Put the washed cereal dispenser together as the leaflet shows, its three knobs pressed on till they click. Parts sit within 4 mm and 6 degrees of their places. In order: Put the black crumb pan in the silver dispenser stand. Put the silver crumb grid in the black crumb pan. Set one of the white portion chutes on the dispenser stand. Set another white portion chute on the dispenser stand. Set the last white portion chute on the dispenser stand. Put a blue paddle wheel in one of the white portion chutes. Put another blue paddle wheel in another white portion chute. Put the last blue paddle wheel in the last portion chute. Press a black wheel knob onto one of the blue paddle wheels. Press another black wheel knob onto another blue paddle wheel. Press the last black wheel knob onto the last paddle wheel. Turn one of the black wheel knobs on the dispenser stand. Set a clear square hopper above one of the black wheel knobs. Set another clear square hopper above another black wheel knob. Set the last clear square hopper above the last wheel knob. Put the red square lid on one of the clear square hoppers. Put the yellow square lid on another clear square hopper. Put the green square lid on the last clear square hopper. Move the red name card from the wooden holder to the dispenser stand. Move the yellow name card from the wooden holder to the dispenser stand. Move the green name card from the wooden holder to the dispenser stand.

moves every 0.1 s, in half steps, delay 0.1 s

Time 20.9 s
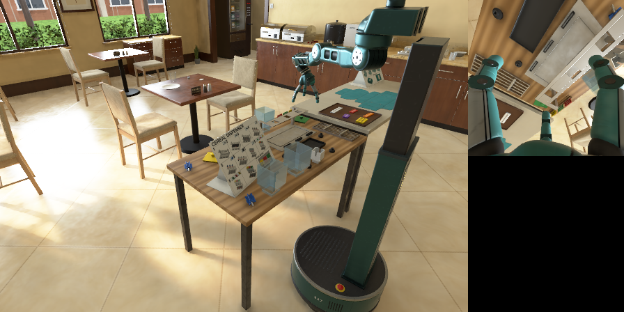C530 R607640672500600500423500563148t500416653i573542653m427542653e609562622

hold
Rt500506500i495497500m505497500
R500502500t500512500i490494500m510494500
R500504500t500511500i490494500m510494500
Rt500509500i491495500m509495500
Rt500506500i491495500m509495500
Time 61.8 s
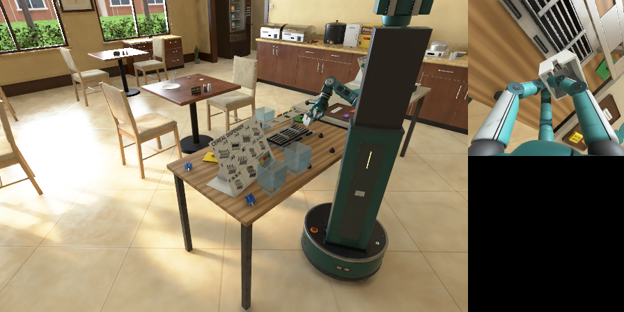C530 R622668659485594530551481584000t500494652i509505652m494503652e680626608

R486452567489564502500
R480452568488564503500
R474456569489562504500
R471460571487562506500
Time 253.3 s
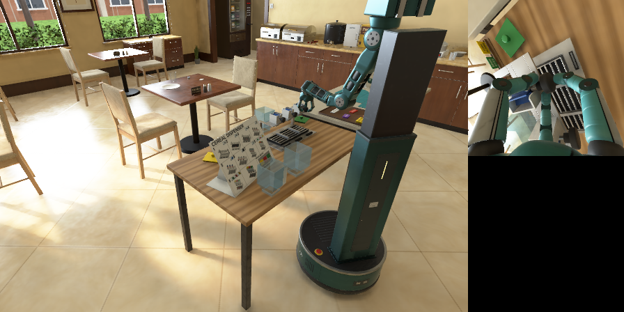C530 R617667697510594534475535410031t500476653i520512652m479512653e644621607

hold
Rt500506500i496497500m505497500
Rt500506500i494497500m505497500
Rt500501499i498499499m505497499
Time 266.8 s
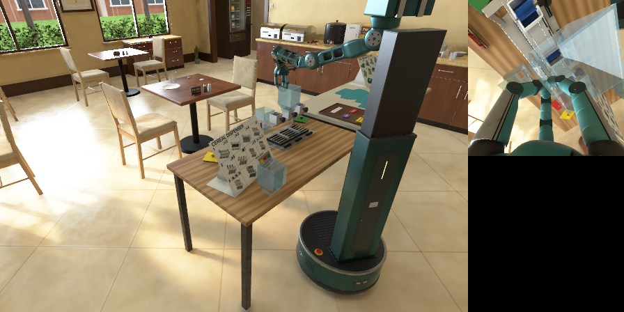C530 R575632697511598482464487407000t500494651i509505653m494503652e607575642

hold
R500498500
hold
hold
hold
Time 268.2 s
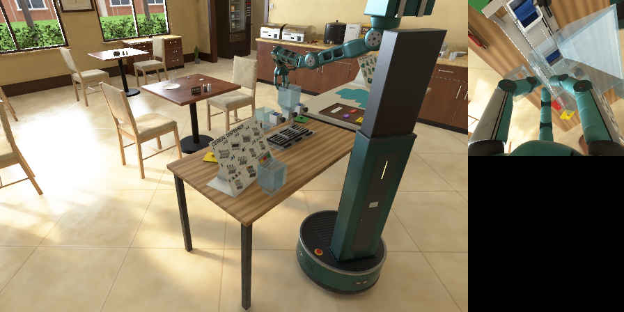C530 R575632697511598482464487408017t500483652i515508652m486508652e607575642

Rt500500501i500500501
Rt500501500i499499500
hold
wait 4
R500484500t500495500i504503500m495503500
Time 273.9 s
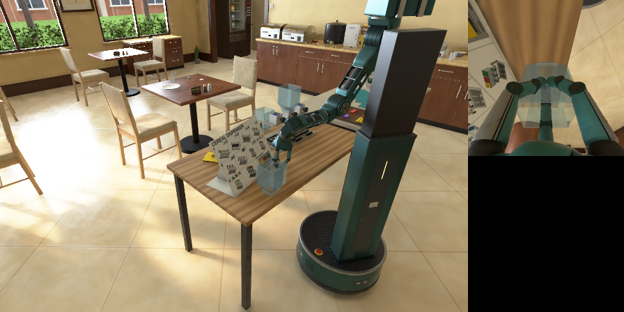C530 R549680540489599489527492404003t500492653i508505653m489506653e617611561

Rt500521485i474485478m527484479
Rt500518489i478488483m524486483
R500496500t500516490i480489485m522487484
R500482500t500515491
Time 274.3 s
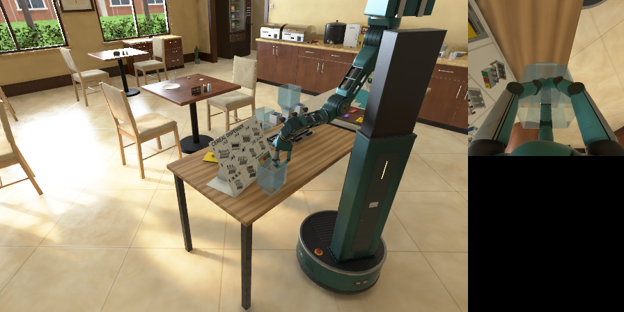C530 R549680540489599489527492404000t500494651i506504652m490506652e617611561

R498466501498502501500
R493446500492510507500
R484428500487518513500
R473416502476530519500t500517490i479488484m524486483
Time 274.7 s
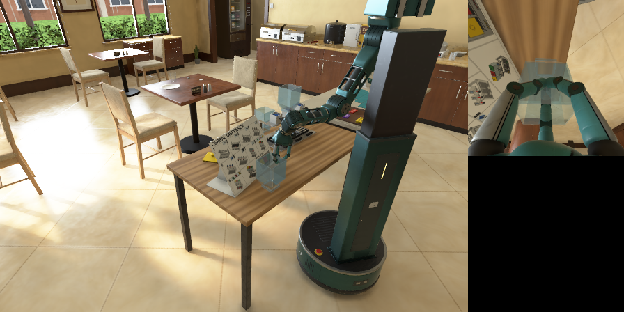C530 R548671540485598486522490403000t500494651i506504652m490506653e618612562

R463414504470540523500t500519488i476486481m526485480
R456416505464546522500t500521486i474485478m529483477
R451420508461546521500i473484477m530483476
R449424512459546518500
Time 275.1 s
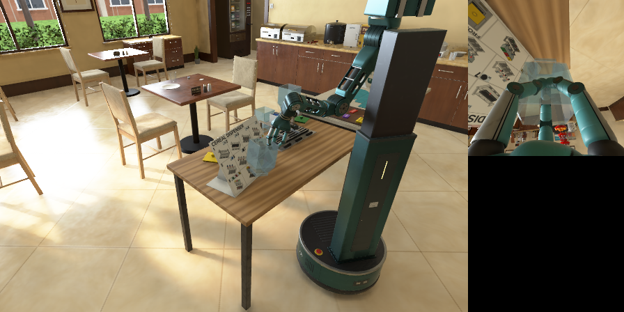C530 R539652541463589472495468405000t500494651i506503651m490506653e618613565

R450430514459546513500t500522485
R448432515458546511500
R447434520457546507500
R445438526455546503500
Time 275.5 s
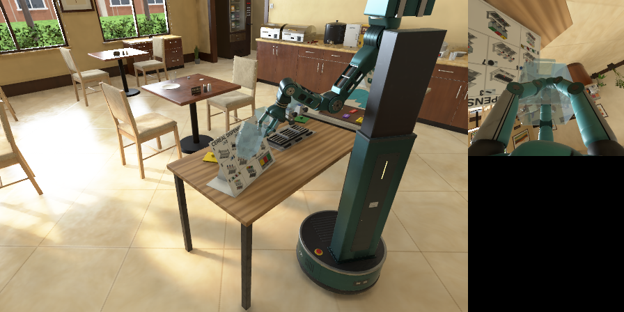C530 R527637544443574463469440427000t500494651i506503651m490506653e613610569

R445444529456544501500
R443448534456544496500
R444450538456544494500
R445454545457544491500
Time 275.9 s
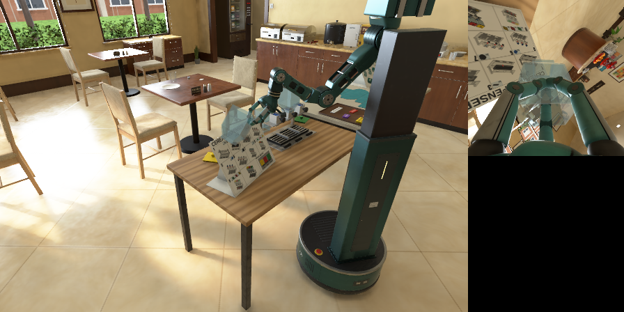C530 R514624551431562463448422465000t500494651i505503651m490506653e604605574

R448460550460546487500
R452466557461546482500
R455472562464546479500
R459478567468548477500
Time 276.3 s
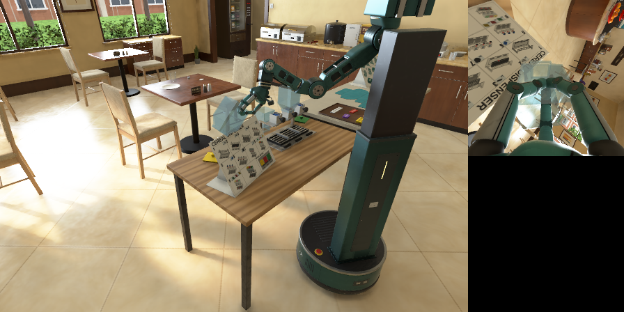C530 R502616562427561469434426510000t500494651i505503651m490506653e595596582

R465484570469550476500
R473488572473550474500
R480492575476550472500
R487498580481552472500
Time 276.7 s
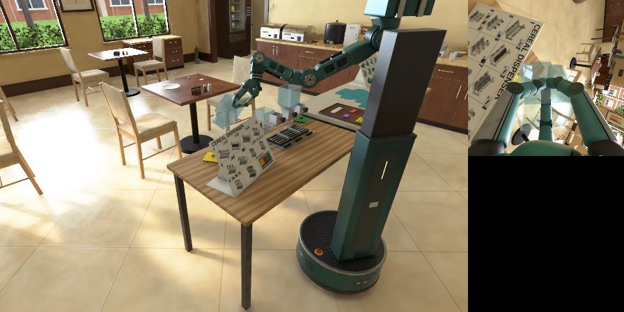C530 R495614578430570483433446551000t500494651i505503651m490506652e587585590

R491502582483554473500
R498504583486554473500
R507504585489554474500
R513506588489556474500
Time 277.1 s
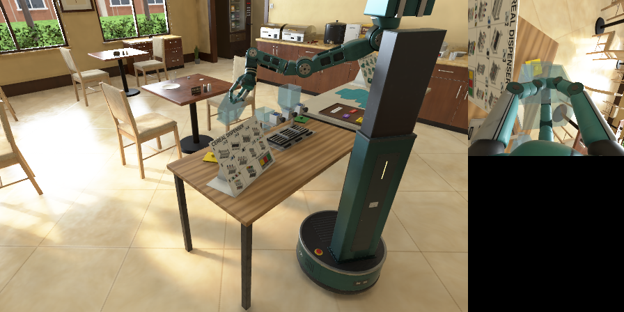C530 R494615597443582499452467581000t500494651i505503651m490506652e582574598

R519508586490556476500
R527508587493558476500
R532508588494558478500
R538508589495558480500
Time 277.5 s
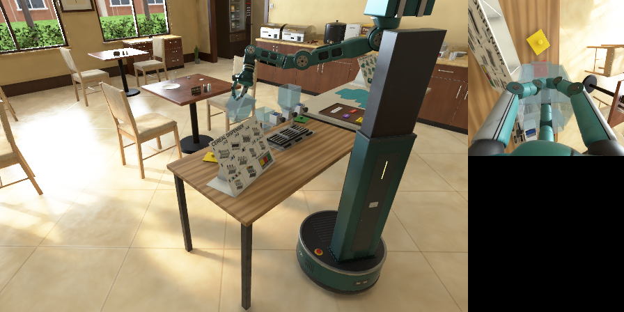C530 R499618617463592514487480597000t500494651i505503651m490506652e581567607

R546510592494560483500
R552506590495560484500
R559504590493560485500
R564502587492562486500
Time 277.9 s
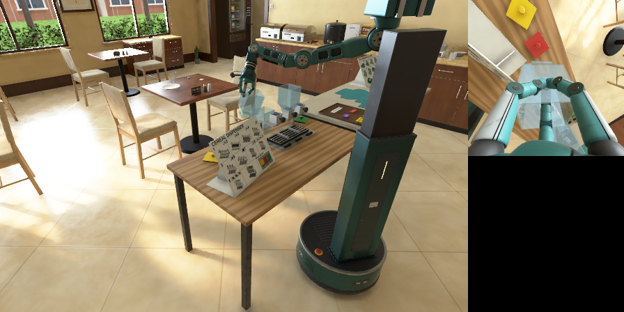C530 R511620637484597521529484594000t500494651i505503651m490506652e585568615

R570502586490562487500
R574498584489562490500
R580496583488560491500
R582494579485560490500
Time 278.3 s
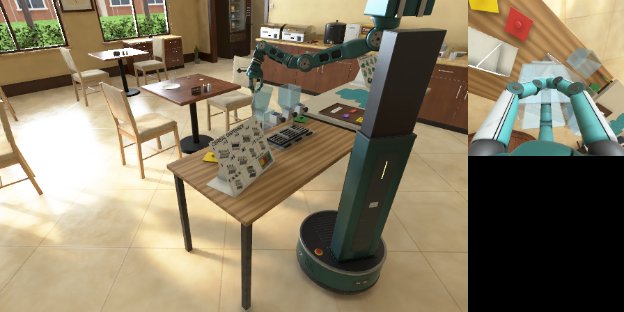C530 R527620656501599515568488572000t500494651i505503651m490506652e592574625

R584494573482560490500
R580496564479556492500
R575500555480550494500
R557508540484536496500
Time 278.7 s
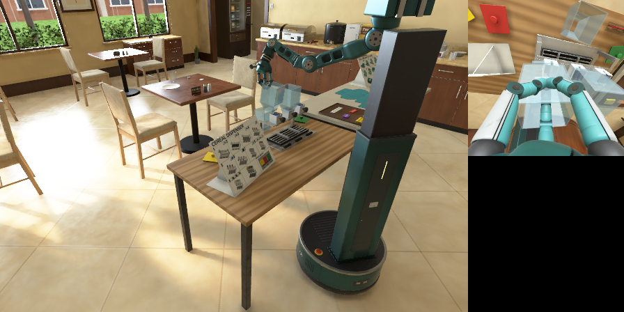C530 R545620671510599498592491537000t500494651i505503651m490506653e602578635

R538520524487524498500
R517526509
R503526501499502498500
R499518498499500498500
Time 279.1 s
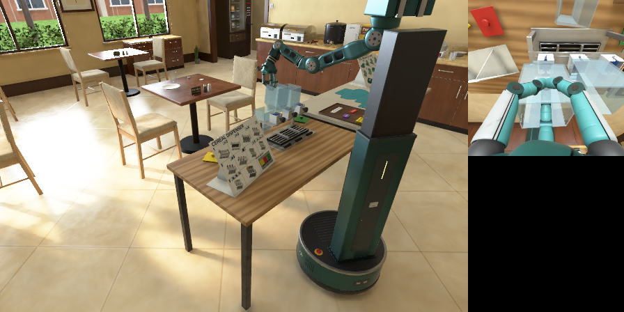C530 R552624675510599489597493523000t500494651i505503651m490506653e608580639

hold
R500500500
hold
hold
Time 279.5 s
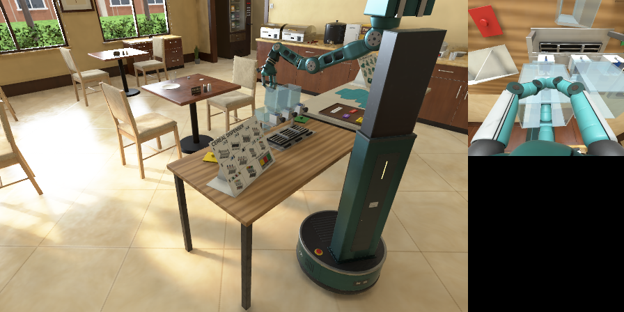C530 R552626675511599488597492523000t500494651i505503651m490506653e608581639

hold
hold
R500498500501498497500
R502498499501496495500
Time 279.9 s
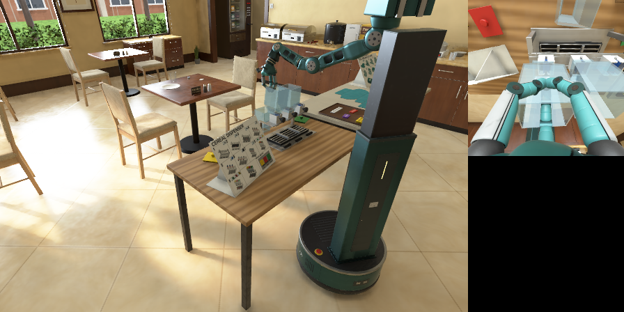C530 R552626675511599489597492523000t500494651i505503651m490506653e608581639

R499500498501496495500
R499500498503494493500
R499500498503494493500
R499502498500494493500
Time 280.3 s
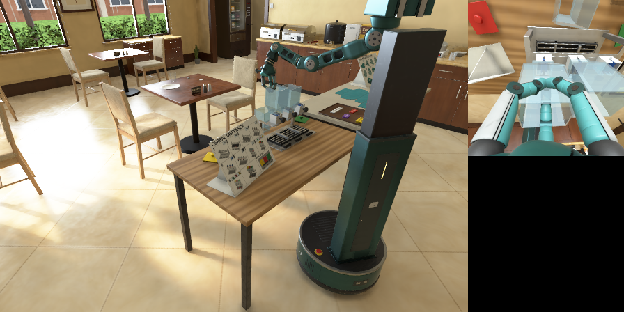C530 R552626675516598491595487527000t500494651i505503651m490506653e606579639

R499506498501496495500
R500508500
R502510499
R502508499
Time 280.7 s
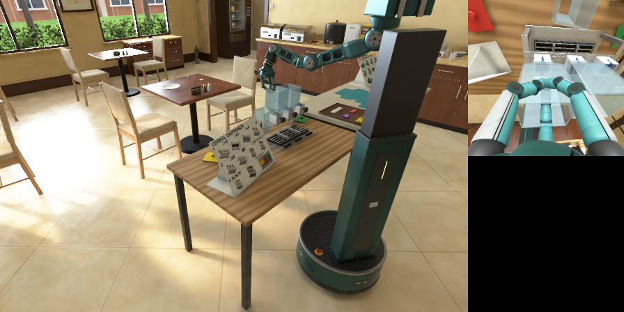C530 R552628675519598493594484529000t500494651i505503651m490506653e604577639

R502510499
R502510499
R500508500
R500508500
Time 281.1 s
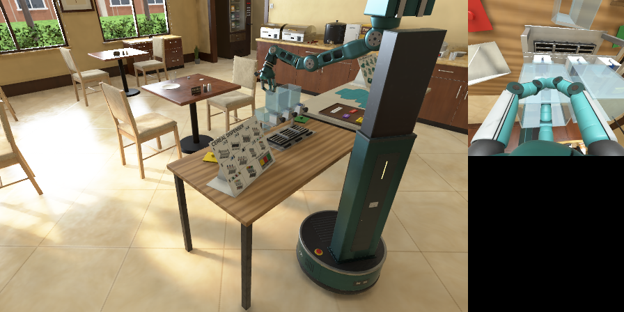C530 R552631675519598493594484529000t500494651i505503651m490506653e605578638

R500508500
R502506499
hold
R500498500
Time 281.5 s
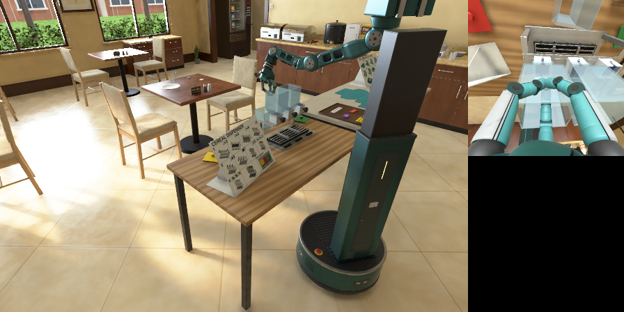C530 R552632675518598493594484529000t500494651i505503651m490506652e605577639

R500498500
hold
hold
hold
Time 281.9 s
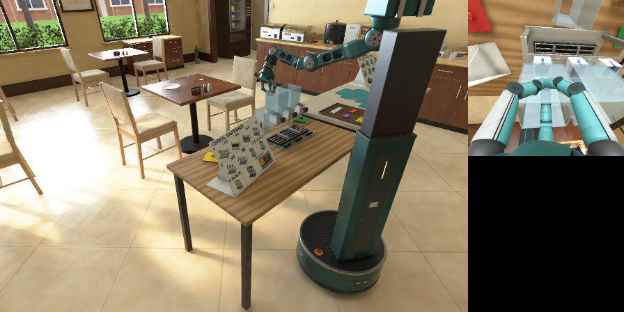C530 R552632675519598492594484529000t500494651i505503651m490506652e605577639

hold
hold
R502500499t500518488i477487481m526485480
Rt500505495i491495492m513493491
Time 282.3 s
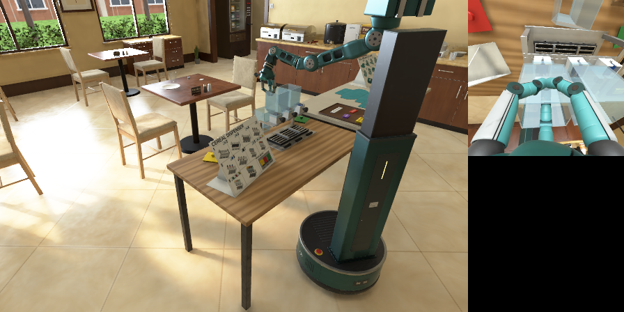C530 R552632675518598493594484529000t500494651i505503651m490506652e605577639

Rt500491500i506504499m498501498
Rt500487501i511506501m493504500
Rt500488502m492504500
Rt500492502i507504502
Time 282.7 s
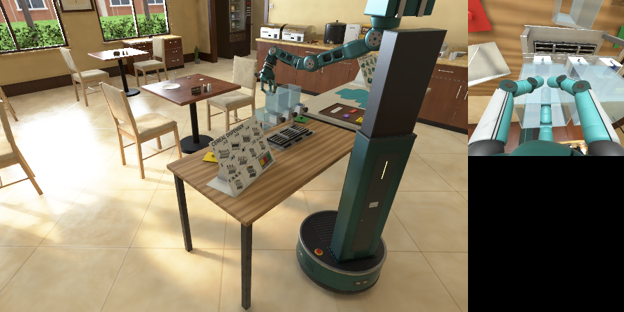C530 R552632675519598492594484529014t500484652i512507651m486508652e605578638

R500500500t500498501m498501501
hold
hold
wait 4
R500484500t500497500i503502501m498501500
